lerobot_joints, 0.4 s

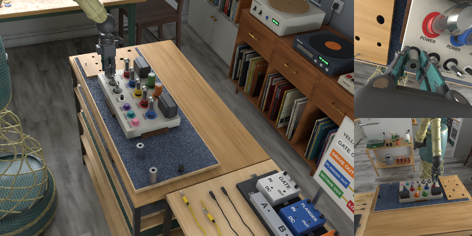R joints 153 -12 8 120 12 -32 -1, 621 -96 107, 1 0 -100, 6 -100 1, 26. Torso joints 597. Base. Camera 306 -1494 1096, 33 67 -67, 92 -38 8
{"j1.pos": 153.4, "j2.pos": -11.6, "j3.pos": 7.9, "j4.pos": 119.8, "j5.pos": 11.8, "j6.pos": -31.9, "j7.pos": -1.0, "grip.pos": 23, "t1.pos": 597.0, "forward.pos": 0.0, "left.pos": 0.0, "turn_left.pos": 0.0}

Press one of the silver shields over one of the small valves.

{"j1.pos": 153.5, "j2.pos": -11.3, "j3.pos": 8.1, "j4.pos": 120.0, "j5.pos": 11.9, "j6.pos": -32.0, "j7.pos": -1.0, "grip.pos": 36, "t1.pos": 596.4, "forward.pos": 0.1, "left.pos": 0.0, "turn_left.pos": 0.0}
